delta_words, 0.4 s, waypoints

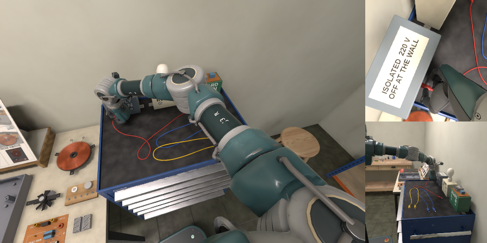R -327 570 475, -70 71 9, 71 69 12, 1, tips 17 35 106, 18 57 107, 6 45 63, -10 43 55, -22 42 50. Base. Head -25 52. Camera 1562, 0 79 62, 100 0 0

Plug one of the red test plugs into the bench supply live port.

R left 1 up 1 away 3 tipaway 0 close 1t504524484i505478482m500499501r500500501l501499501 B500500500
